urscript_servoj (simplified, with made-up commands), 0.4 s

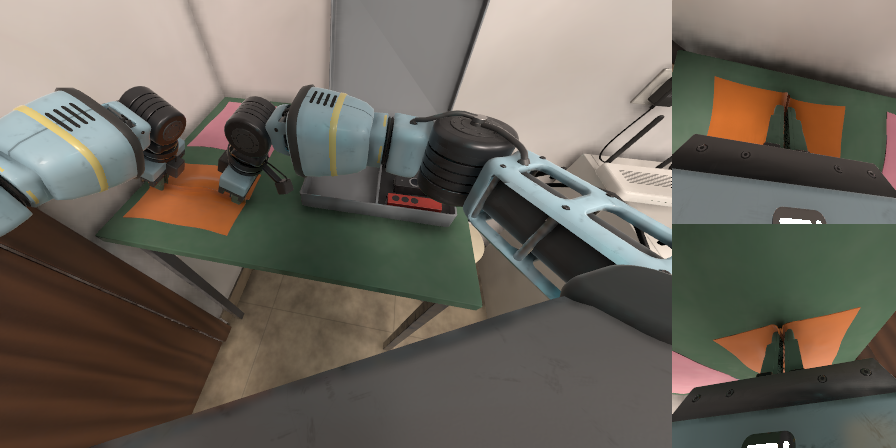R joints 115 4 -87 67 81 -61 1, 621 100 17, 22 41 -89, -89 46 0, 4. L joints 121 20 -98 56 62 -88 -78, 714 277 17, 23 47 -85, 89 -46 -1, 4. Torso joints 303. Base. Camera 214 -20 414, 56 -15 -81, -27 -96 0
right: servoj([2.0131, 0.0701, -1.5191, 1.1746, 1.4133, -1.0719, 0.0162])
right: rq_move(245)
left: servoj([2.1134, 0.3408, -1.7119, 0.9715, 1.0838, -1.5274, -1.3619])
left: rq_move(246)
set_torso([0.303])
set_base([0.000, 0.000, 0.0000])

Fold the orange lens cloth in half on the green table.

right: servoj([2.0659, 0.1121, -1.4958, 1.2228, 1.4369, -1.1533, 0.0176])
right: rq_move(255)
left: servoj([2.1523, 0.3116, -1.6727, 0.9583, 1.1168, -1.5847, -1.3720])
left: rq_move(242)
set_base([0.000, 0.000, -0.0004])
